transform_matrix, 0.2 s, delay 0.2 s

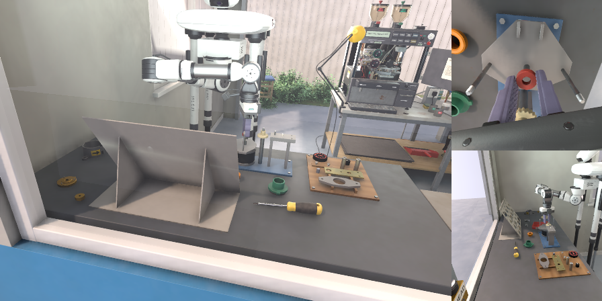R 556 200 133, 0 0 -100, -95 -32 0, 25. Base. Camera 1536 324 517, -89 -18 -43, -22 97 4
matrix: 0.319 -0.948 0.003 0.556 -0.948 -0.319 -0.001 0.200 0.001 -0.003 -1.000 0.133; gripper: 0.025
base: 0.000 0.000 0.000

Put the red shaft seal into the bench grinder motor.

matrix: 0.327 -0.945 0.002 0.556 -0.945 -0.327 0.000 0.200 0.001 -0.002 -1.000 0.130; gripper: 0.009
